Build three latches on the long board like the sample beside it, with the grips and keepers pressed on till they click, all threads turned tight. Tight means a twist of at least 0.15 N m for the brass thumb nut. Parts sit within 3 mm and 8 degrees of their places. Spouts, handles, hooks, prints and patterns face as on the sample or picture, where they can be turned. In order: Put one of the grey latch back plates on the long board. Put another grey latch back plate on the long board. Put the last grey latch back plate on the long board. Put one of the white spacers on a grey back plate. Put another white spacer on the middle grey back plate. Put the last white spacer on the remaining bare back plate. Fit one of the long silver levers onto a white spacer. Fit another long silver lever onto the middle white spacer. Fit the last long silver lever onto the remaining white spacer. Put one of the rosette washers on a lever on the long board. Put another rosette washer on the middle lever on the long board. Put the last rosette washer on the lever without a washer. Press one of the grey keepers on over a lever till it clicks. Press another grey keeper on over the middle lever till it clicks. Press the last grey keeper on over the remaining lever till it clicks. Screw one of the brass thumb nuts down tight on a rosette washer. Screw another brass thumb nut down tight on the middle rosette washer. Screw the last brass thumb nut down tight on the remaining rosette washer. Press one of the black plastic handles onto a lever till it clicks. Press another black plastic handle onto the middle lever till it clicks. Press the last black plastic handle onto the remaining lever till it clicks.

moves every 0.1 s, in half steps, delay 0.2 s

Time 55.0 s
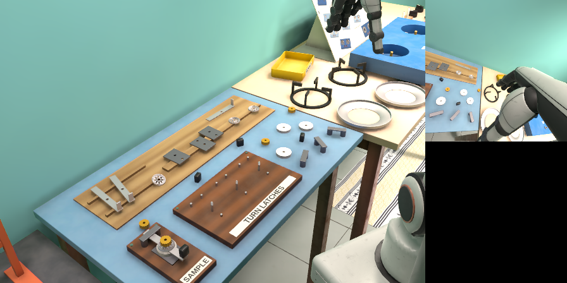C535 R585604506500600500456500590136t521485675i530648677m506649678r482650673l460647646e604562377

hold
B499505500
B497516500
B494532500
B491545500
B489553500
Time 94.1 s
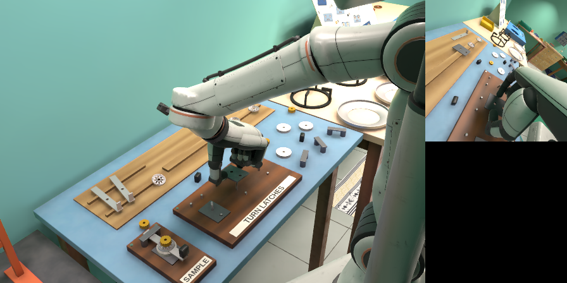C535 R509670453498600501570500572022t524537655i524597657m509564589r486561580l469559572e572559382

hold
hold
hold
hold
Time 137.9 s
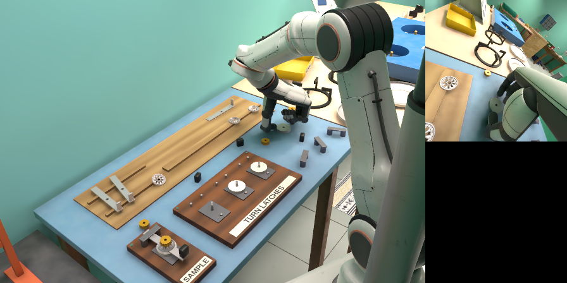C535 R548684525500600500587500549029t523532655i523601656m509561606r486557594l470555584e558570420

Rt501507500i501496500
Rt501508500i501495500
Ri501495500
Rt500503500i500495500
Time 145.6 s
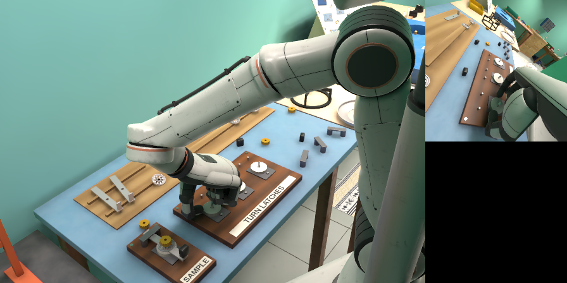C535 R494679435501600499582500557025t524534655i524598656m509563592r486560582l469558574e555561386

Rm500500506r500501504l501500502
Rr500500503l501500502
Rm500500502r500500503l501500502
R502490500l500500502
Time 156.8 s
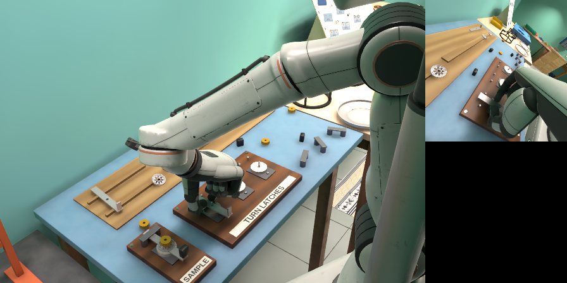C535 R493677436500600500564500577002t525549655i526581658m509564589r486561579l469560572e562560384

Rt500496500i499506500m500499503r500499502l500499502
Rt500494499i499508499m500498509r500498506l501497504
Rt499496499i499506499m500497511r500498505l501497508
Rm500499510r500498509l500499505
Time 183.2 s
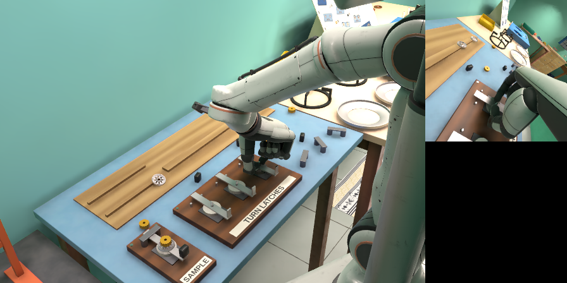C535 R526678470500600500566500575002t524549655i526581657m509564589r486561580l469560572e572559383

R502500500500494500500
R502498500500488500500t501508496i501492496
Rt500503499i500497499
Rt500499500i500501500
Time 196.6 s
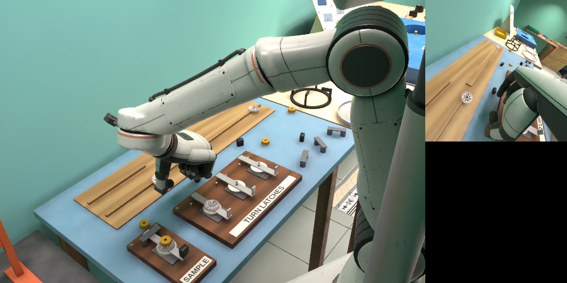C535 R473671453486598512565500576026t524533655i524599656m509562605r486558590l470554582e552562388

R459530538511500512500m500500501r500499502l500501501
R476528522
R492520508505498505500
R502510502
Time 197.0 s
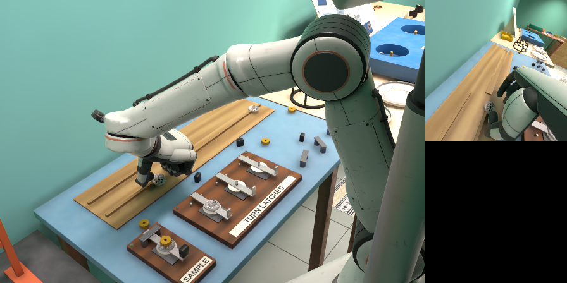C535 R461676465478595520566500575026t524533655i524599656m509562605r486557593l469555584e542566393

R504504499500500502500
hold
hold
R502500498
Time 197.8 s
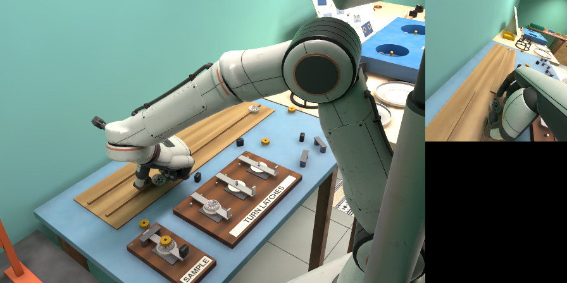C535 R459680465476595522566500575026t524533655i524599656m509562606r486557594l469556584e540567393

R502504502
R502504502
R502502500
hold
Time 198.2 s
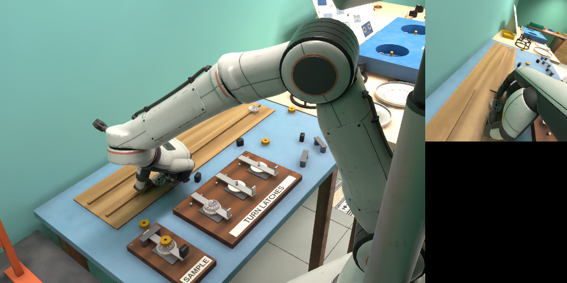C535 R459682466475594522566500575026t524533655i524599656m509562606r486557594l469556584e539567393

hold
R502500500t500507499i500495500
hold
Rt500505500i500495500
Ri500500499
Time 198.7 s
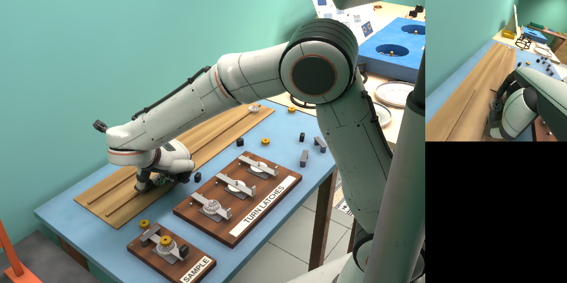C535 R459682465475594522566500575021t524537655i524596656m509562606r486557594l469556584e539568394

Rt500501500i500501500
Rt500502500
Rt500503500
hold
Rt500502500
Rt500502500
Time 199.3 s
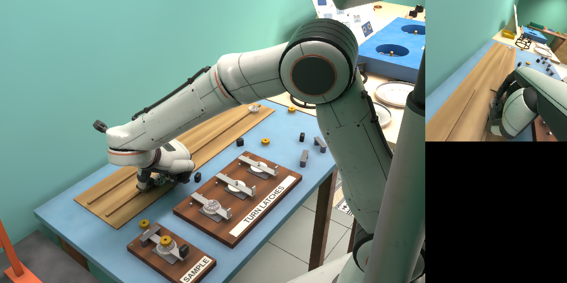C535 R459682465475594522566500575016t524542655i524596656m509562606r486557594l469556584e539568394

hold
hold
Rt500501500
hold
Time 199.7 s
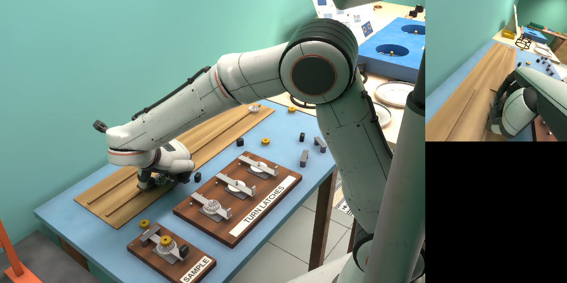C535 R459682465475594522566500575013t524544655i524596656m509562606r486557594l469556584e539568394

Rt500501500
Rt500501500
hold
Rt500498499i500498499m500500499r500500499
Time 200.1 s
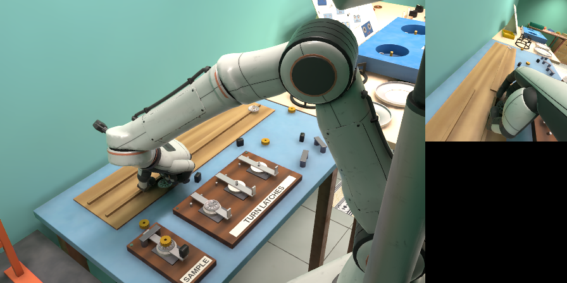C535 R459682465475594522566500575013t524545655i524596656m509562606r486557594l469556584e539568394

Rt501501499i501495499m500500496r500500496l501500497
Rt501502499m500499495r500500496l501501496
Rt500503499i500496499m500500495r500500496l501501496
Rt500500501i500498501m500501504r500500503l500499503
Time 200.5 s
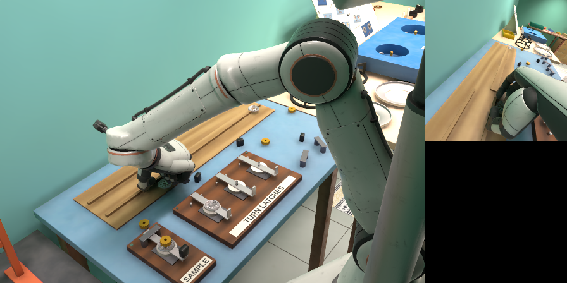C535 R459682465475594522566500575011t525545654i525593656m509562603r486557591l470556582e539568394

Rt499500501i500497501l500499504
Rt499501501i500496501
Rt500503500i501495500
Rt500503500i500495500
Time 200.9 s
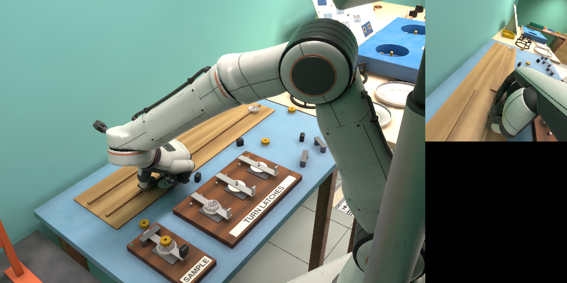C535 R459682465475594522566500575008t524547654i525589656m509562605r486557593l470555584e539568394

Rt500503500i500495500
Rt500503500i500495500
Ri501495500
Rt500503500i501495500
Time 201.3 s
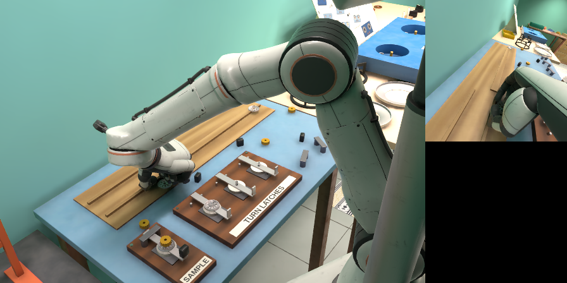C535 R459682465475594522566500575001t524550655i525583657m509562606r486557594l470555584e539568394

Rt500504500i501495500
Rt500499500i499502500
Rt500492500i498510500
R502498500t500486501i498515500
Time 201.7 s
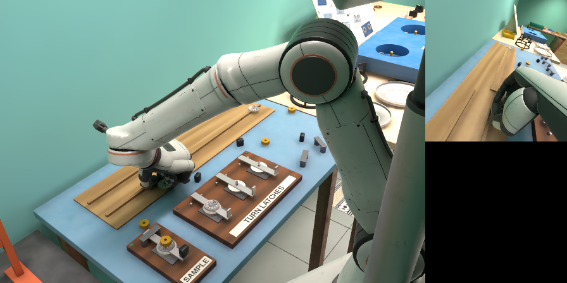C535 R459682465475594522566500575000t524554655i527577657m509562606r486557594l470555584e539568394

R502496500t499484502i498517500
Rt499487501
Rt499488501
Rt500492501
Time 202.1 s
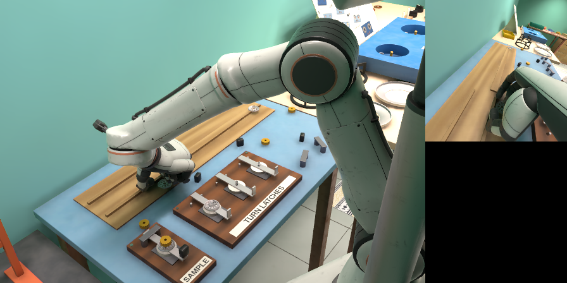C535 R459682465475594522566500575019t524538656i524596657m509562606r486557594l470555584e539567394

Rt500495499
R502500500t500498498
Rt500501499
Rt500504500
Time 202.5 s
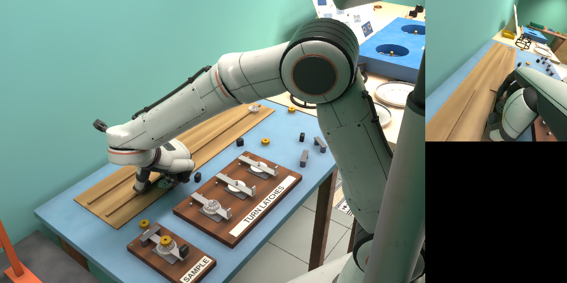C535 R459682465475594522566500575030t523529655i524599657m509562606r486557594l470555584e539567394

R502494500t500504500
R502492500
R502488500
R502486500
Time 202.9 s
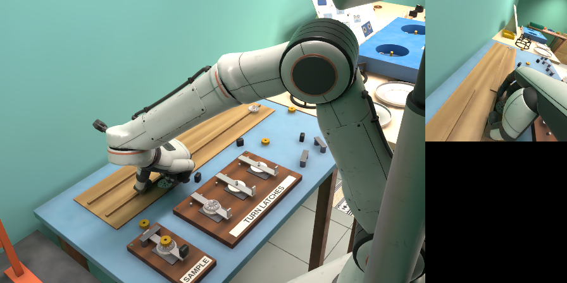C535 R459682465475594522566500575026t523533655i524599657m509562606r486557594l470555584e539567394

R502486502
hold
R502496502
hold
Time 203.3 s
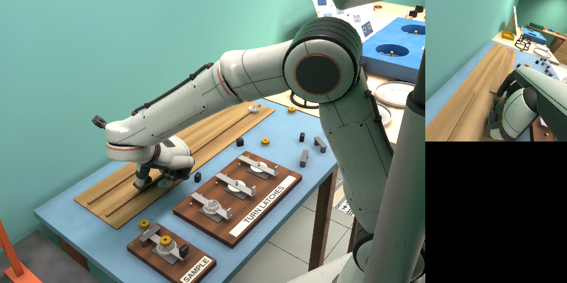C535 R459679466475594522566500575026t523533654i524599657m509562606r486557594l470555584e540567393

R502498500500498500500
hold
R502498500500500500500
R502492500
R504484499
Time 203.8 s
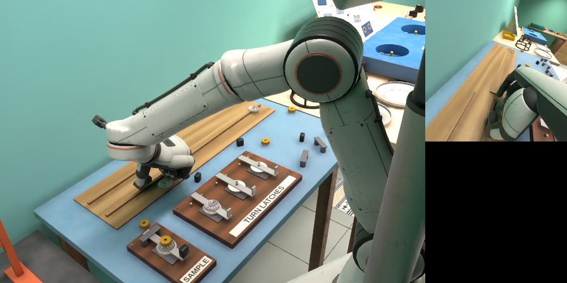C535 R459679466475594522566500575026t523533654i524599657m509562606r486557594l470555584e541567393

R513488493500504500500
R526502486500510500500
R524514487500510500500
R513518493500508498500
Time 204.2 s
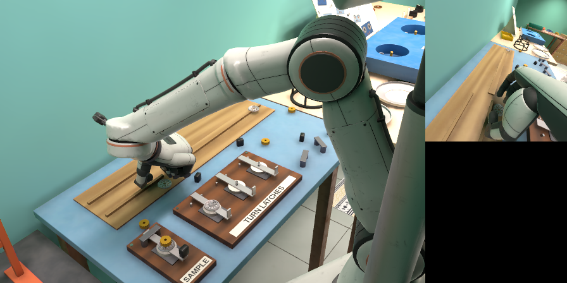C535 R461678465476595522568500574026t523533654i524599657m509562606r486557594l470555584e542566393

R503512497
hold
R502498500
hold
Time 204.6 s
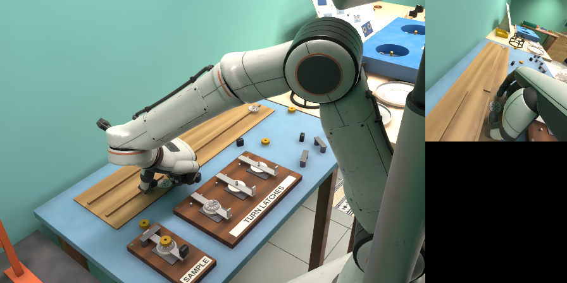C535 R463681463478595523571499570026t523533654i524599657m509562606r486557594l470555584e540567393

hold
R502502500500500502500
R502506500
R502508498
R502506500
R504506499
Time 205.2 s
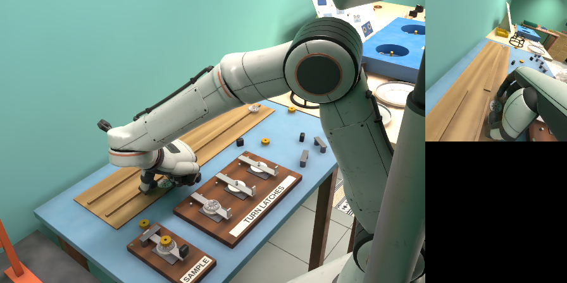C535 R463682463477595523571500570026t523533654i524599657m509562606r486557594l470555584e540567393

R504506499
R502504500
R502502500
hold
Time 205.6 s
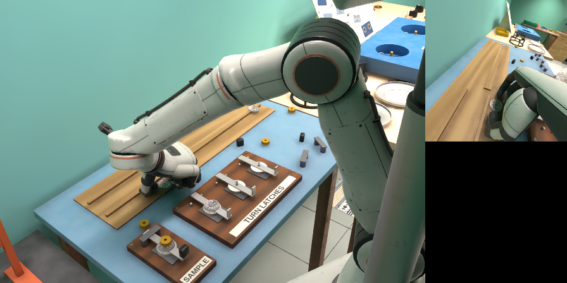C535 R463683463477595523571500570026t523533654i524599657m509562606r486557594l470555584e540567393

Rt500504500i500497500
Rt501506500i501495500
Ri501495500
Rt501503500i501495500
Rt500502500i500495500
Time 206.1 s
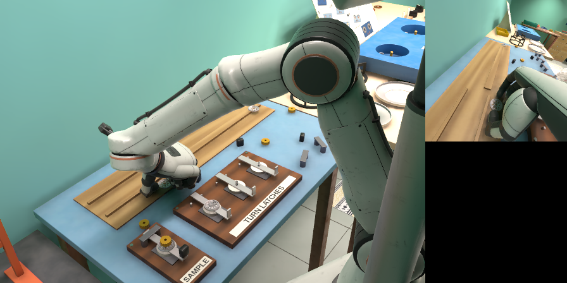C535 R463684463477595523571500570021t524537654i524596657m509562606r486557594l470555584e539567393

Rt500502500i500495500
Rt500502500i500495500
Rt500500499i501498498m500500499
Rt500503498i501496497m500500496r500500497l501501497
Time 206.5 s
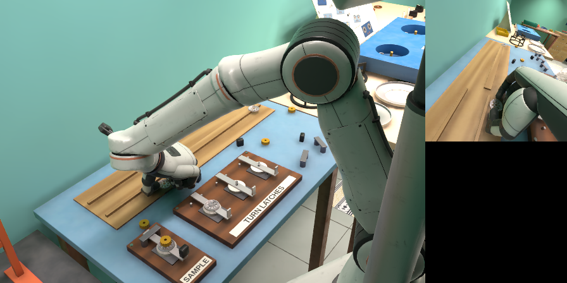C535 R463684463477595523571500570015t524540655i524591657m509562606r486557594l470555584e539567393

Rt500505498i501495497m500499495r500500496l501501496
Rm500500495r500500496
Rt501507498i501494498m500500495r500500496l501501496
Rm500500496r500500496
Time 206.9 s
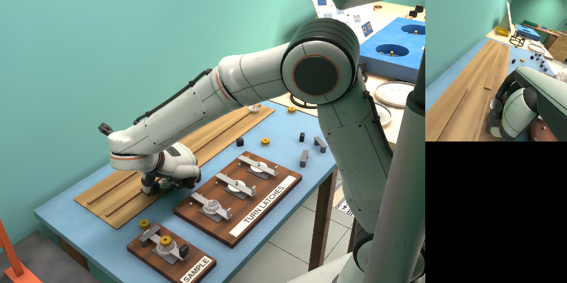C535 R463684463477595523571500570016t524539654i525590656m509562602r486557591l470556582e539567393

Rm500500496r500501496l500501497
Rm500500496r500501496l500501497
Rm500500496r500501496l500501497
R502492500m500500496r499501496l500501497
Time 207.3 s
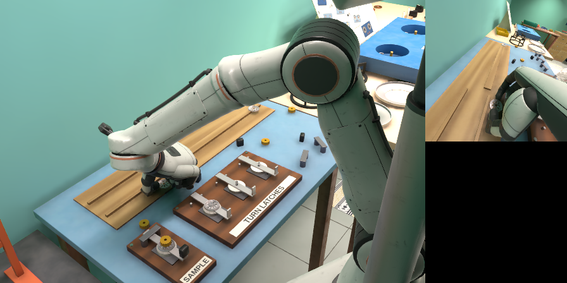C535 R463684463477595523571500570015t524539655i525590656m509562596r486557586l470557577e539567393

R502484500
R508466498m500501497r499502498l500501498
R518450496
R539440491
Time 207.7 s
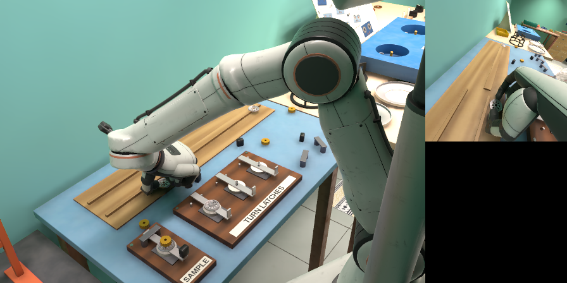C535 R463682463477595523571500570015t524539655i525590656m509562591r486559581l469559574e540567393

R562444486m500501499r500502499
R580458484
R588476482
R594488481
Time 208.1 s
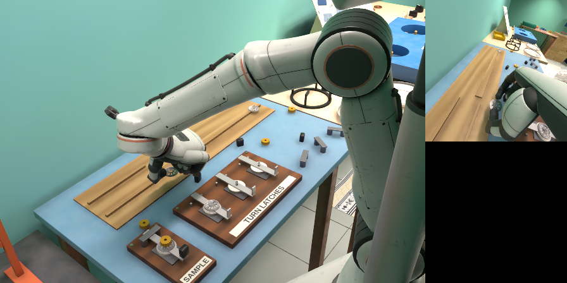C535 R471671461477594523571500570016t525539655i525590656m509563589r486560580l469560572e552562389

R594496479
R592502479
R590506482
R580510484
